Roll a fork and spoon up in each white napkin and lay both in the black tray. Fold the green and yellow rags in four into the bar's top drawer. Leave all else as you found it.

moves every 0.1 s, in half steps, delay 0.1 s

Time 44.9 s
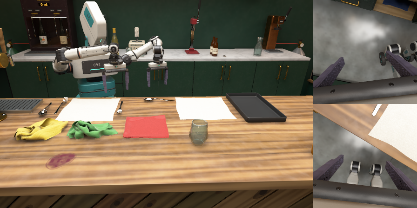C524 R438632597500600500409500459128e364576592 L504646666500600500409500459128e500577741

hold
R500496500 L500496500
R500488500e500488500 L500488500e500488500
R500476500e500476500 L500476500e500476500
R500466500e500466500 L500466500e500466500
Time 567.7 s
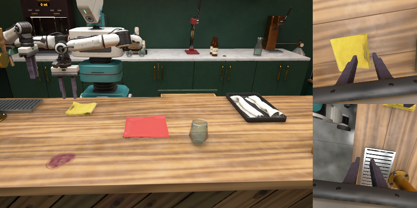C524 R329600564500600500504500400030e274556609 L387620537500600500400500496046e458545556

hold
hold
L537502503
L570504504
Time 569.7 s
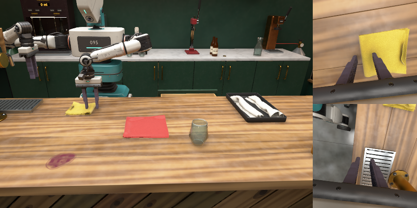C524 R329600564500600500504500400030e274556609 L414636538500600501400501496046e484550557

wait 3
L500502500
L500504500
L500506500
hold
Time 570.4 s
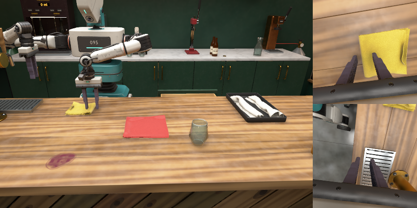C524 R329600564500600500504500400030e274556609 L414636538500600500400500496046e484550557

L500502500
hold
L500504500
L500504500500498500494
L498504500
L496504499500500500487
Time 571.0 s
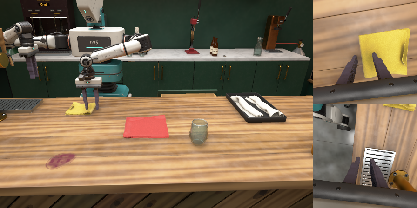C524 R329600564500600500504500400030e274556609 L414637538500600500400500495046e484551557

L494504499
L494504501500500498489
L494504501
L492504500500500500493
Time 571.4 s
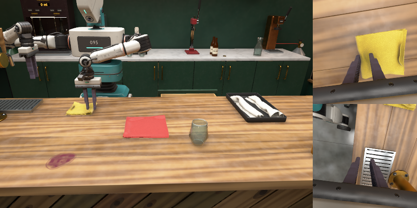C524 R329600564500600500504500400030e274556609 L413637538500600500400500495027e483551556

L490504500
L490506500500500500494
L490506500
L492506500502500498494
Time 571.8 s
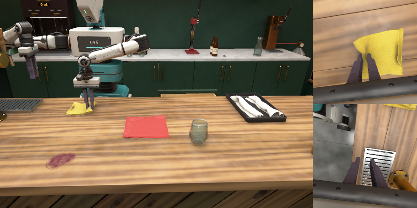C524 R329600564500600500504500400030e274556609 L411637538500600500400500495014e482551556

L492506502
L492506502500500500495
L494506501
hold
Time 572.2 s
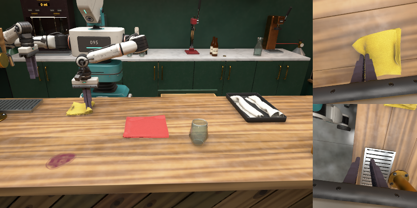C524 R329600564500600500504500400030e274556609 L409637538501600500400501495004e480551556

hold
L498506500
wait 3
L498502500
L498498500500500502500
L496488501
L494478501
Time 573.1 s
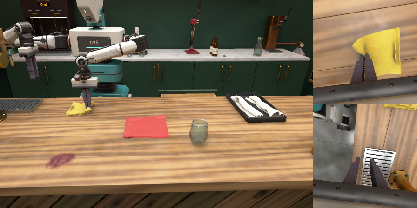C524 R329600564500600500504500400030e274556609 L409636538500600500400500495004e480551556

L490468500
L487464498
L485462499
L482460500
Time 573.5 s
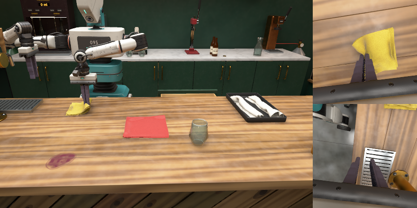C524 R329600564500600500504500400030e274556609 L407630538500600500400500495004e479548556

L480460500
L479458498
L484458499
L488458500e485474505
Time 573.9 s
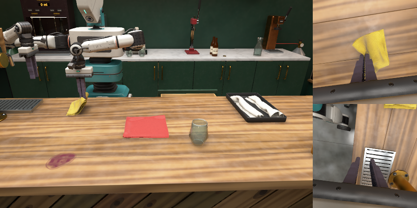C524 R329600564500600500504500400030e274556609 L403621538500600500400500495004e475545556

L494454499
L500452502
L503454504
L505460503
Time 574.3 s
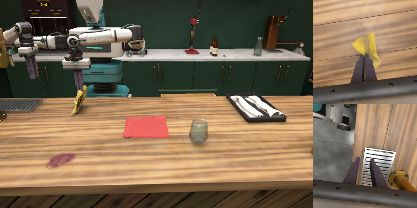C524 R329600564500600500504500400030e274556609 L401611538500600500400500495004e474539558

L509472502
L515480503
L527484503
L535486503
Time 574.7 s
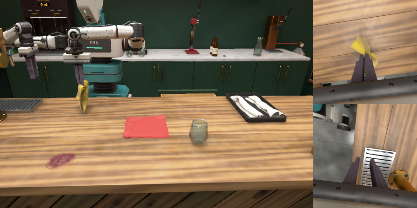C524 R329600564500600500504500400030e274556609 L403604539500600500400500495004e476536559

L544492503
L546496505
L529498504
L511498502
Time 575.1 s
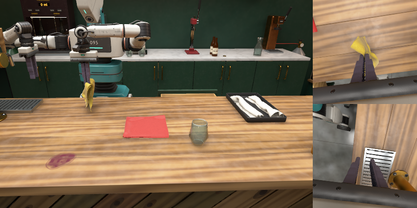C524 R329600564500600500504500400030e274556609 L412602539499600500400499495004e485536560

hold
hold
hold
hold
